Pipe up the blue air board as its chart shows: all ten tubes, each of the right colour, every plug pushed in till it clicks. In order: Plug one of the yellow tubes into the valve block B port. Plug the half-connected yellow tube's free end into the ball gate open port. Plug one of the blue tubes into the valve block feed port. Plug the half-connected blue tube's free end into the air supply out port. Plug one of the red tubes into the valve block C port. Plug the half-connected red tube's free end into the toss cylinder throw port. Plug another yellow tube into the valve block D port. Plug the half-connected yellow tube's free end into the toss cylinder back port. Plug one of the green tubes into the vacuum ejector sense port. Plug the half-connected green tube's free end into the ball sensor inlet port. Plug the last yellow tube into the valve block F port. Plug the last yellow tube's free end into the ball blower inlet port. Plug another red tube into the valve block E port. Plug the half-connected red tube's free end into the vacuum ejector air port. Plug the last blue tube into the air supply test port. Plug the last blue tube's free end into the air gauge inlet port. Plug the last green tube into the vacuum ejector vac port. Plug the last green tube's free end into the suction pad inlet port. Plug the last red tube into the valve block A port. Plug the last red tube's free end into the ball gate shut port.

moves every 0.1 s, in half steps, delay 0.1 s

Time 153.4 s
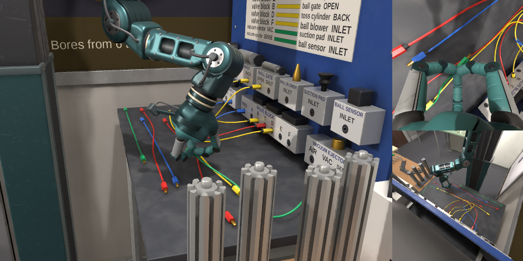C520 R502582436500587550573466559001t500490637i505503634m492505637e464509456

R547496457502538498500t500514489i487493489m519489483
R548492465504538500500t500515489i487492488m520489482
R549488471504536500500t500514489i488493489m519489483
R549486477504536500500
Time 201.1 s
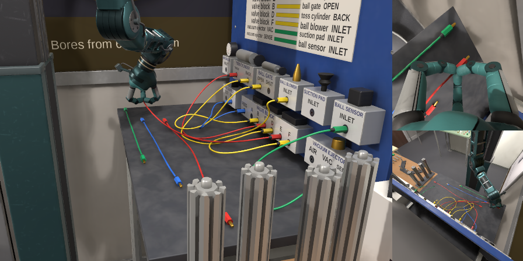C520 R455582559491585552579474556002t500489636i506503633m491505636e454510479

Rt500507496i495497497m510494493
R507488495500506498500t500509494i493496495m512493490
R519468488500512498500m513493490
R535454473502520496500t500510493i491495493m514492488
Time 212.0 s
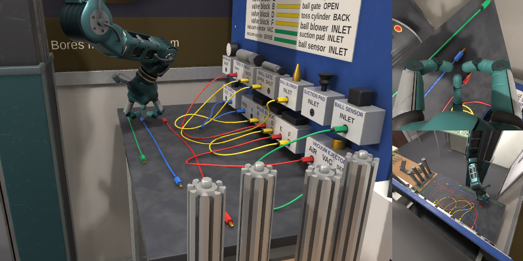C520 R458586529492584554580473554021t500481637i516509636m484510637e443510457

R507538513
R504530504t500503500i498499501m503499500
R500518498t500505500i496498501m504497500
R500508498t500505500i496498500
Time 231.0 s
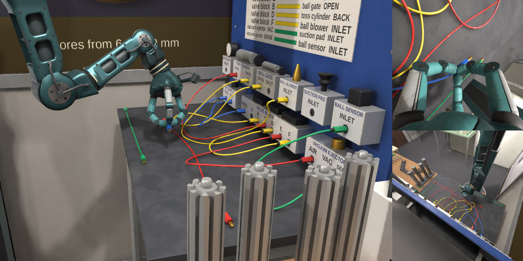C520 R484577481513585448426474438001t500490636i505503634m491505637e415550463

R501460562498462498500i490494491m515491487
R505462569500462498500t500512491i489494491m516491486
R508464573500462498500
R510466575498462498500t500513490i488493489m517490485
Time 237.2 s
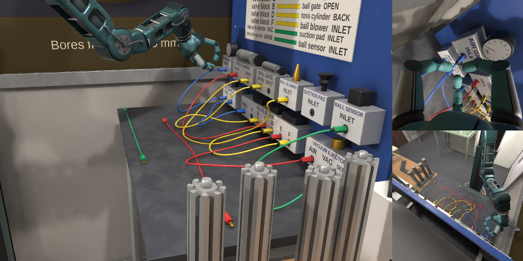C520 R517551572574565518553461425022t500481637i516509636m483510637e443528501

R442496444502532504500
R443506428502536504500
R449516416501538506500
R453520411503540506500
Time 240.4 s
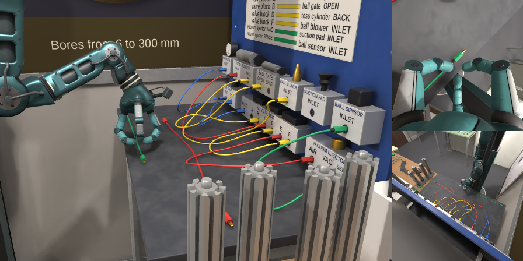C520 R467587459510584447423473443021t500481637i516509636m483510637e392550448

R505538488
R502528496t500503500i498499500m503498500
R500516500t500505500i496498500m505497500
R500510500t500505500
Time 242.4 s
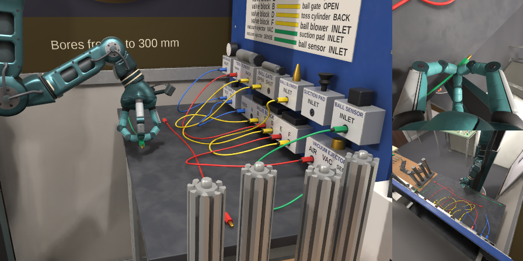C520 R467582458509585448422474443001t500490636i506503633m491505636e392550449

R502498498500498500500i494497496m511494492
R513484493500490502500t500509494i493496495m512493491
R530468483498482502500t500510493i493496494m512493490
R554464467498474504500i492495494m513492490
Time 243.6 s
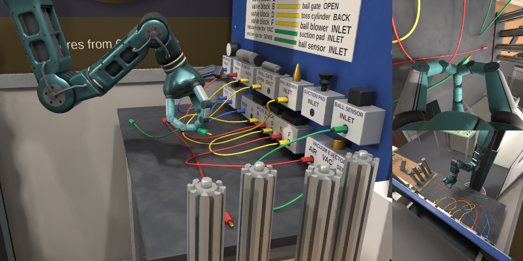C520 R508566436534583455468466412001t500491637i505503634m491505637e428548453

R593462460492462501500t500515488i487492488m519489483
R586462463492462499500
R582464466492462499500t500515489m518490484
R580466468492462499500
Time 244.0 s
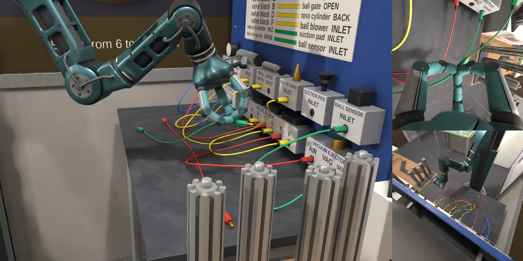C520 R527558428545581462493461408000t500491637i505503634m491505637e446540447

R578470468492462499500
R574476470490464499500
R567482473490464499500t500516488i486492487m519489482
R561492472490462499500t500517486i484491485m521488480
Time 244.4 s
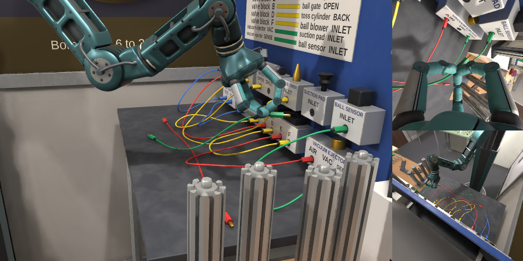C520 R543553422555578470517454413000t500491637i505503634m491505637e458531440

R553504473488462499500t500519484i483490482m523487477
R541526476486464499500i482489481m524486475
R530548479484466498500t500520483
R516576482482466500500
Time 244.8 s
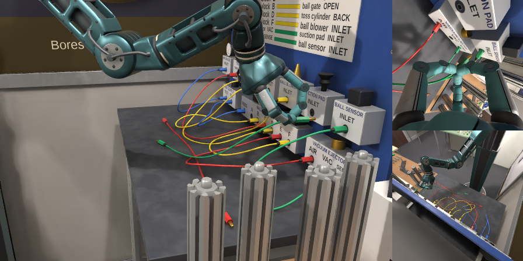C520 R553558417562575478539447425000t500491637i505503634m491505637e464525436

R503592486482468500500
R497596492484474500500
R498588498486480499500
R508568505488482499500
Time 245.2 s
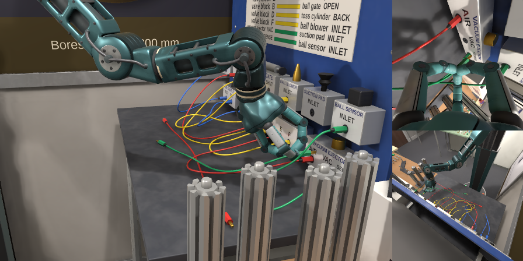C520 R553577415566573482552439441000t500491637i505503634m491505637e462526436

R517544508490486499500
R515520506494492499500
Rt500518485i483490483m522487478
Rt500517486i485491485m521488480
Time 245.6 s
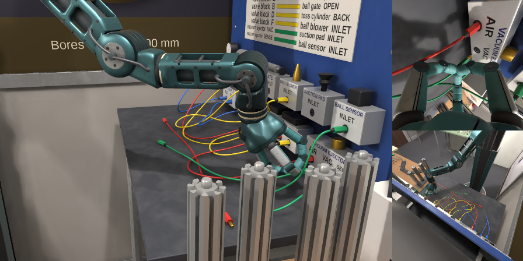C520 R556583416567572483556436448000t500491637i505503634m491505637e464524437

Rt500515488i487492488m518489483
R502498500
R515496508502500498500
R529494515502500496500
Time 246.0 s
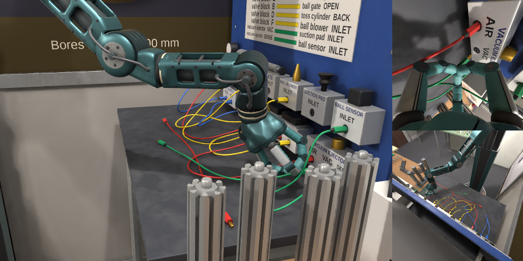C520 R557583417568572484555436447000t500491637i505503634m491505638e465524437

R525498509
R516504498
R511506491
R511504491500498498500
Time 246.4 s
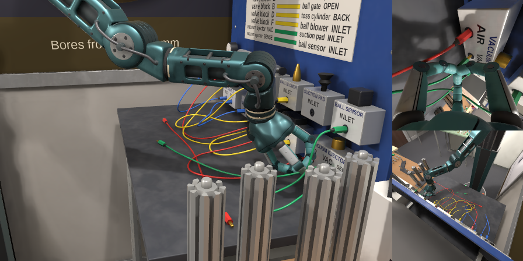C520 R561583417569571484555435447000t500491637i505503634m491505638e469519436

R506502499503494490500
R504496504506492481500
R507494507506490477500t500516488i486492487m519489482
R514494505505488476500
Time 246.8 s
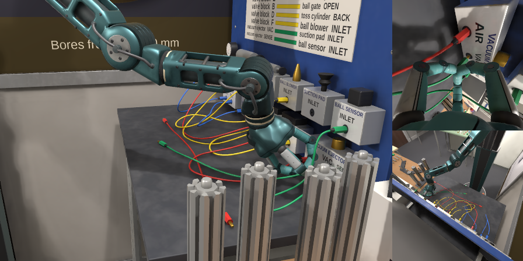C520 R562583417576564490550432447000t500491637i505503634m491505637e466522435

R514496503504492484500t500517486i484491484m521488479
Rt500519484i482490481m523487476
Rt500520483i481489480m524486475
hold
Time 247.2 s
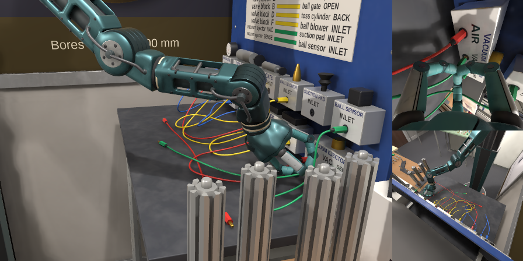C520 R563583417580559493548429448000t500491637i505503634m491505637e464523434

R510496503
R515496506
R523496506
R529494507
R531494509
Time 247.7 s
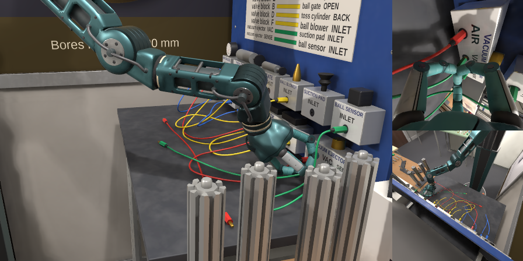C520 R564583417580559493548430447000t500491637i505503634m491505637e467521434

R525496509
R525492507
hold
hold
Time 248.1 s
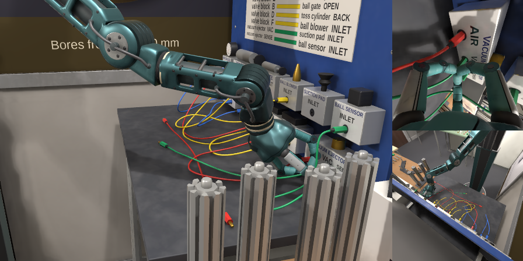C520 R564583418580560493548430447000t500491637i505503634m491505637e468520434

hold
hold
hold
R525492507498498496500
R521494506t500519485i483490482m523487477
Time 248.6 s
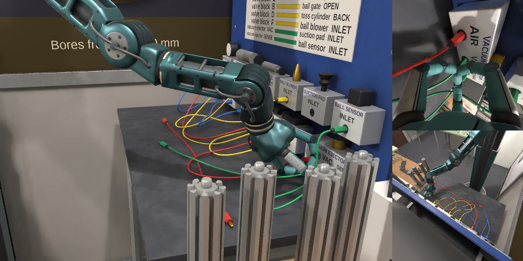C520 R564583418580560493548430447000t500491637i505503634m491505637e468520434

R510496501500500498500t500510491i491495491m514492487
R502498498t500497498i504502499m500500496
R502498500t500490500i511506502m492504499
R498494500500500500500t500489501m491505500
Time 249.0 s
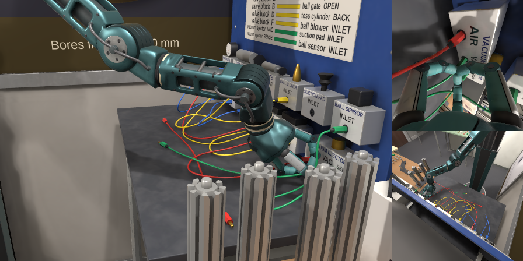C520 R565583418580559493548430447002t500490636i506504633m491505636e466522434

R490490501t500490501m491505501
R480486500t500497500m496502501
R472480501t500501499m499500500
R464472500
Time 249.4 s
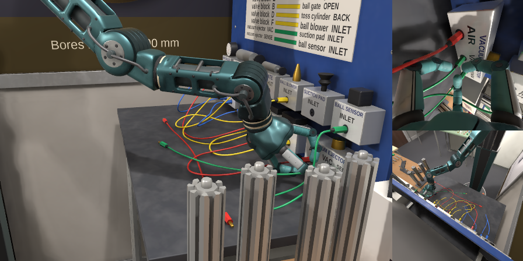C520 R562580418580559493548430447022t500479637i516509636m483510636e462526435

R462458498t500501500
R470444495
R488430497502502502500
R506424501
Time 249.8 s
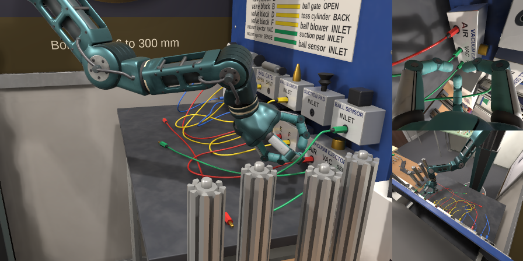C520 R555570417580560493548430447021t500481637i516509636m483510636e457531436

R519428506
R519440506
R514452503
R506466501498498498500
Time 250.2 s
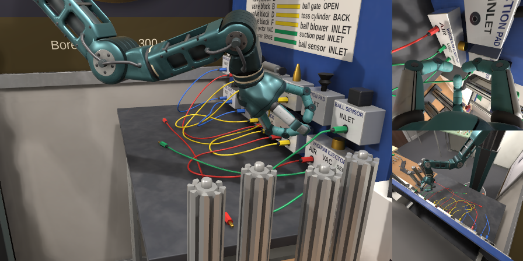C520 R558556418579560493548431447021t500481637i516509636m483510636e461526435

R502482500
hold
hold
hold
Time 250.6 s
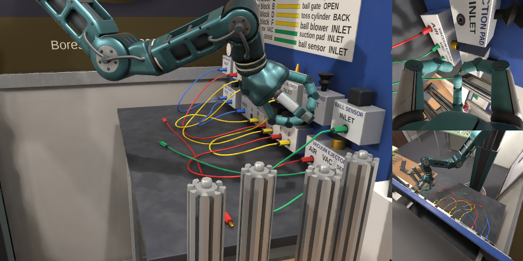C520 R559553418580560493548430447021t500481637i516509636m483510636e462526435

R500498500
R500488500e500488500
R500472500e500472500
R500456500e502458500
R500446500e502454498
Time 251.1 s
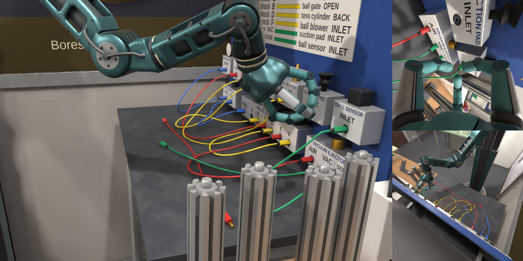C520 R559549418580560493548430447021t500481637i516509636m483510636e462521435

R500448500e502454498
R500454500e502456500
R500460502e500458500
R500458502e500458500
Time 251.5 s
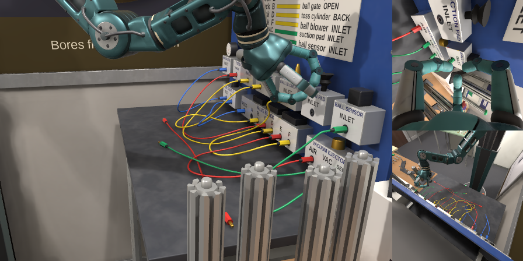C520 R559538418580560493548430447021t500481637i516509636m483510636e462512435

R500458500e500458500
R500460500e500458500
R500466500e498460500
R500480500e496470502
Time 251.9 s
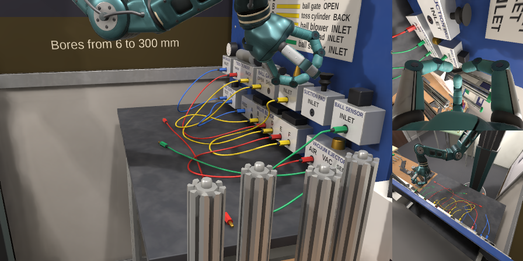C520 R559530418580560493548430447021t500481637i516509636m483510636e462503435

hold
hold
hold
hold
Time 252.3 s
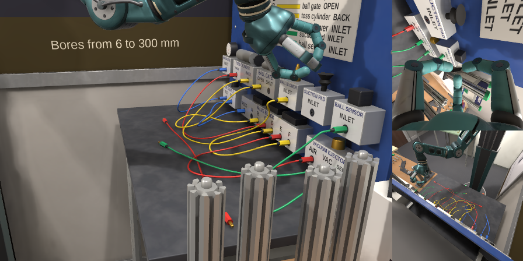C520 R559528418580560493548430447021t500481637i516509636m483510636e462501435

hold
R491506511502492502500
R481518524502482504500
R476530536501472506500
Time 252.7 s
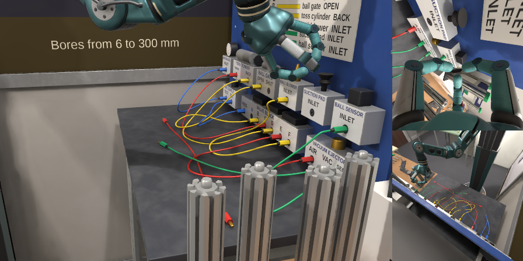C520 R557530421579561498552431450021t500481637i516509636m483510636e461502435

R474536541501468508500
R469542545501464510500
R469546547501462510500
R471550547499462508500
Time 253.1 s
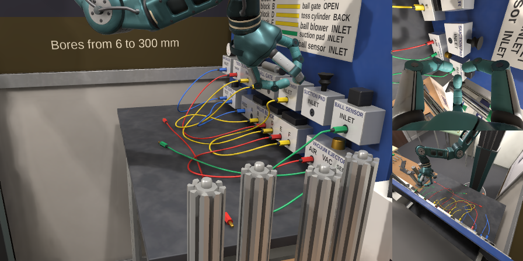C520 R551539430573566518567435465021t500481637i516509636m483510636e460503436

R471554545499464508500
R471558547499464508500
R471558545497462508500
R471560543497462506500
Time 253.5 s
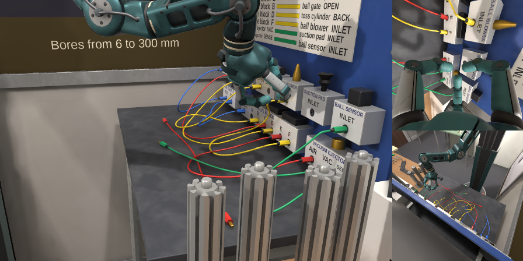C520 R544551441562569536577438485021t500481637i516509636m483510636e460504438

R471558543497462506500
R469558543497462506500
R470554539497464506500
R468548539497464508500
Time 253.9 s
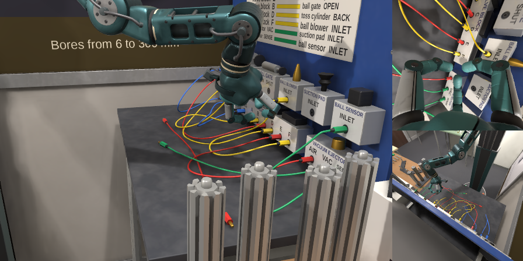C520 R538563450548572550581441508021t500481637i516509636m483510636e461503440

R466542537497462508500
R462538534497462508500
R460534532499464510500
R459526530499464512500
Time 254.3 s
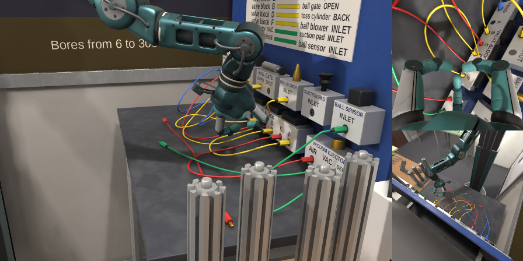C520 R529572458528575560579446531021t500481637i516509636m483510636e465500443

R455518527499464512500
R453512525499464512500
R451508525499464514500
R451504525497464514500
